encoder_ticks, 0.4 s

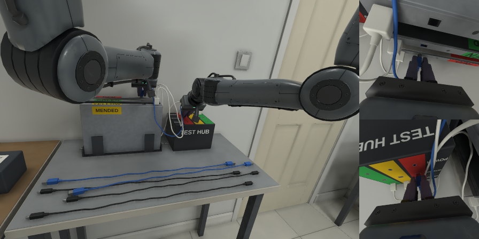R joints 2 -1 -23 83 21 -40 3, 566 -113 159, 71 1 -70, 0 100 1, 14. L joints 13 1 -32 84 26 -52 8, 615 82 239, 72 0 -69, -1 100 -1, 14. Torso joints 641. Base. Camera -143 156 405, 89 -30 -35, -29 -95 10
2075,2035,1785,2987,2289,1594,2080,14,2200,2062,1684,3005,2341,1455,2142,14,641,0,0,2048

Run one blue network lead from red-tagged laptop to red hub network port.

2068,2033,1786,2956,2281,1629,2091,0,2186,2060,1687,2984,2331,1482,2151,0,640,0,0,2048
